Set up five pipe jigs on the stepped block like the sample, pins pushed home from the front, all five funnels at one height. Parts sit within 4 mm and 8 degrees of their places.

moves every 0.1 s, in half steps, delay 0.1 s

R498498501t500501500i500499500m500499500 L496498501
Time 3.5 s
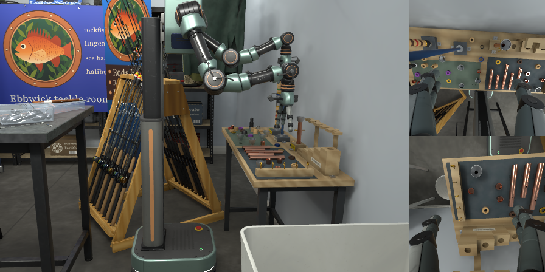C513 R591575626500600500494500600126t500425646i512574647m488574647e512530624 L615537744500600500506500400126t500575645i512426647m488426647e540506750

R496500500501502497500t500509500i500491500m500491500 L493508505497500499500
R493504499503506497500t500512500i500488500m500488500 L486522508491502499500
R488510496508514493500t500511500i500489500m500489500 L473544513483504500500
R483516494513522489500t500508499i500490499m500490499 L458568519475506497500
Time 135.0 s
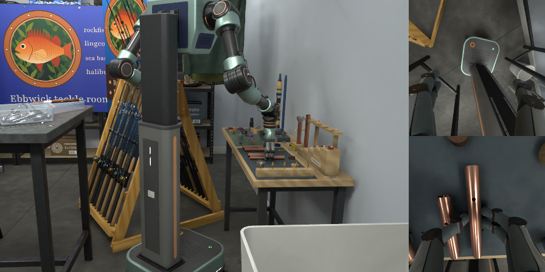C513 R582622663500600499506499400021t500478646i512515647m488517647e536526611 L455598738509597480584481449126t500575645i512426647m488426647e400520691

Rt500510497i500495497m500491497
Rt500516494i500490495m500487495
Rt500517494i500488495m500487496
Rt500516494i500487495m500487496
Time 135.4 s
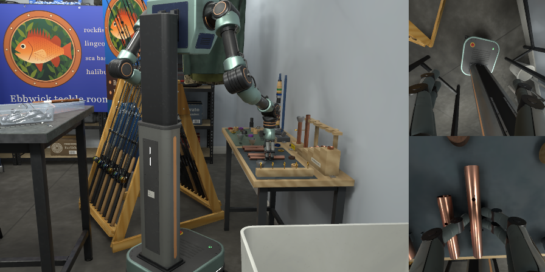C513 R582622663500600499506499400017t500480645i512514646m488514646e536526611 L455598738509597480584481449126t500575645i512426647m488426647e400520691

R498492501
R500484500
R503474501504500499500
R509466501507498495500
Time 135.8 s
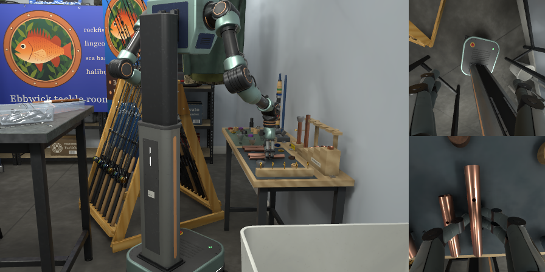C513 R582620663500600500506500400016t500481645i512514646m488514647e537524609 L455598738509597480584481449126t500575645i512426647m488426647e400520691

R518470502512496491500
R527480504518492486500
R533486508526490483500
R536490509529490482500
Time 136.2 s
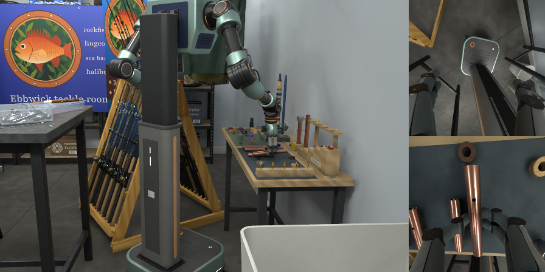C513 R586615664507599509510508401016t500481645i512514646m488514647e540520603 L455598738509597480584481449126t500575645i512426647m488426647e400520691

R536490509529490480500
R533488508529490480500
R532486509529490480500
R533486506530492477500
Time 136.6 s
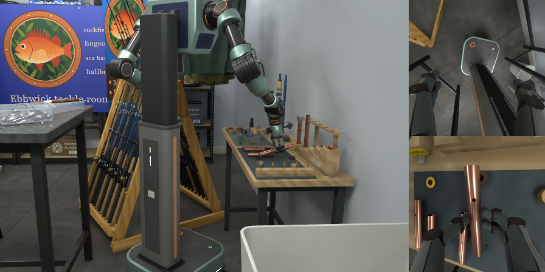C513 R594613667519593531520527406016t500481645i512514646m488514647e543513597 L455598738509597480584481449126t500575645i512426647m488426647e400520691

R530484505528494474500
R530482505526496473500
R526482505521498472500
R523484504517500474500
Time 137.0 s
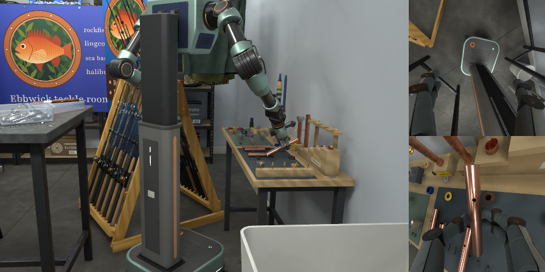C513 R601610668533580550531541414016t500481645i512514646m488514647e543510595 L455598738509597480584481449126t500575645i512426647m488426647e400520691

R520484503515502473500
R520482503515506466500
R519482503512508465500
R515480505508510467500
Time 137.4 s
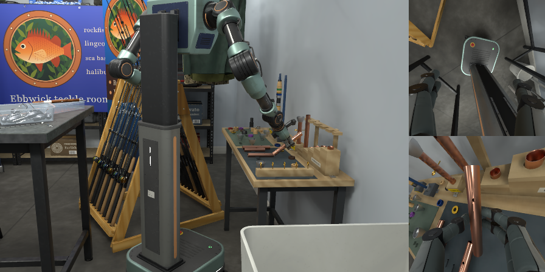C513 R607606669550564558539543419016t500481645i512514646m488514647e539512595 L455598738509597480584481449126t500575645i512426647m488426647e400520691

R515480505506514465500
R514480507502516467500t500515494m500487494
R512480508500518468500
R512482508498520468500
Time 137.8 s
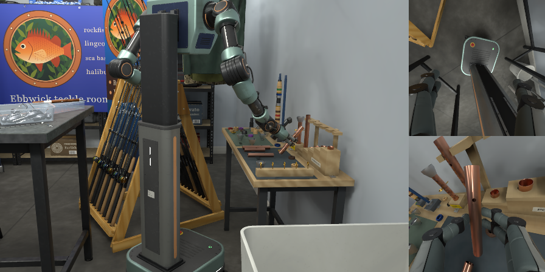C513 R612601670572544554541535416016t500481645i512514646m488514646e529519601 L455598738509597480584481449126t500575645i512426647m488426647e400520691

R512480508494522470500
R514478509493522471500
R516480507491522471500
R517482504490522474500
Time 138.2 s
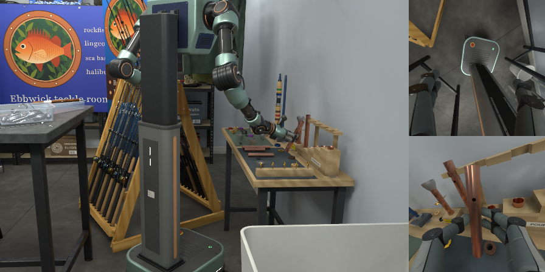C513 R615596671588527539534522409016t500481645i512514646m488514646e523526609 L455598738509597480584481449126t500575645i512426647m488426647e400520691

R519482503490524474500
R519480503490526474500
R518480502489524477500
R518482502487524477500
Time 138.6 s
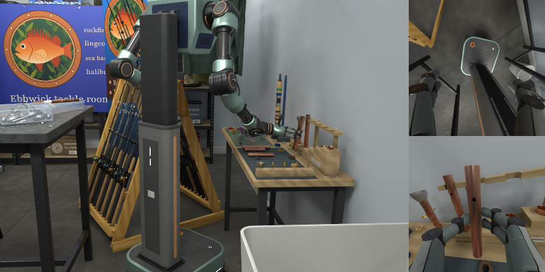C513 R619593671596514523521511403016t500481645i512514646m488514646e521530617 L455598738509597480584481449126t500575645i512426647m488426647e400520691

R522484502488520481500
R531488503492514486500
R531492503495508493500
R524496501499504498500
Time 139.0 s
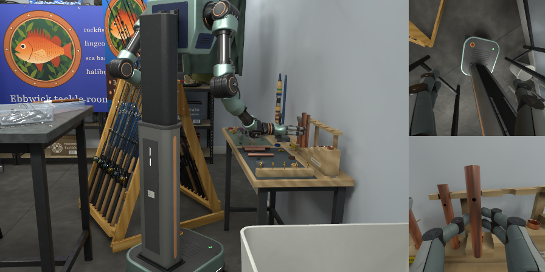C513 R624589671600501508508500400016t500481645i512514646m488514646e524534626 L455598738509597480584481449126t500575645i512426647m488426647e400520691

R515498500
hold
hold
hold
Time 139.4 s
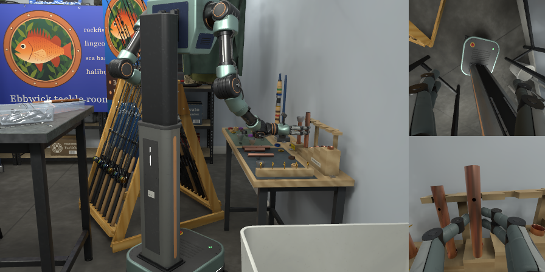C513 R628589671600500506506500400016t500481645i512514646m488514646e527535628 L455598738509597480584481449126t500575645i512426647m488426647e400520691

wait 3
R504498500
R511498500
R520500501498502501500
R527500502499504503500
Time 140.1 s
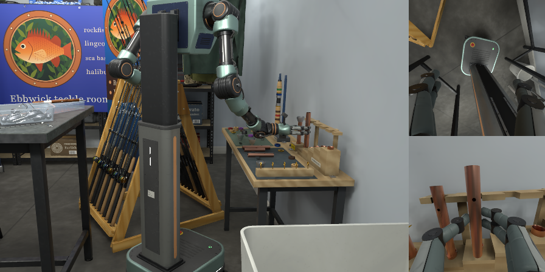C513 R629589671600500506506500400016t500481645i512514646m488514646e528535628 L455598738509597480584481449126t500575645i512426647m488426647e400520691

R527500502
R520502501
R511504500500502500500
R502508499
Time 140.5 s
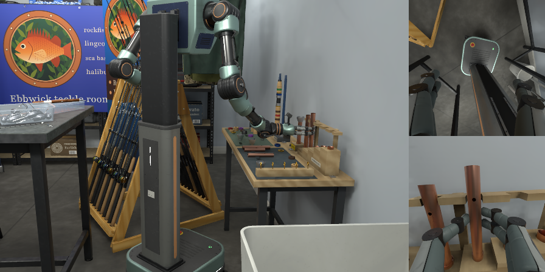C513 R635590671600501504504500400016t500481645i512514646m488514646e532536631 L455598738509597480584481449126t500575645i512426647m488426647e400520691

R498508501
hold
R498502501
hold
